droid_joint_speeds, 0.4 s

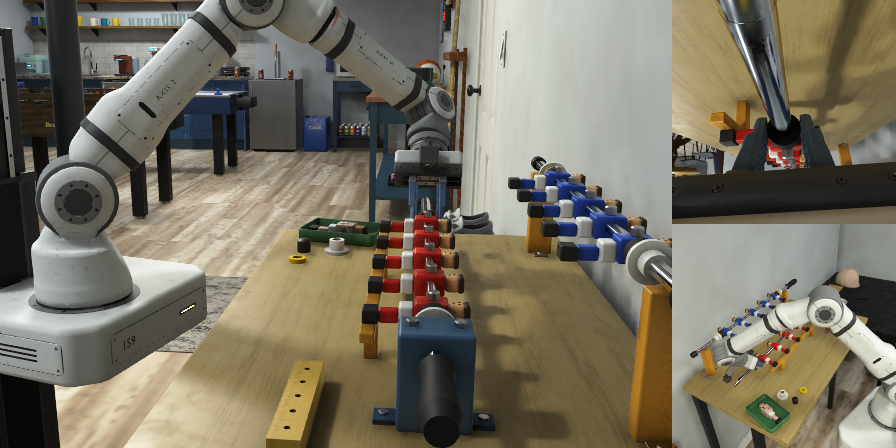R joints -42 37 88 -38 82 133, 540 253 75, 17 -67 -72, 97 25 0, 30. Torso joints 403. Camera 815 -848 331, -36 91 -23, 93 37 0

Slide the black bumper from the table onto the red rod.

[0.01, -0.01, 0.02, -0.01, -0.02, -0.01, 1.00, 0.000]
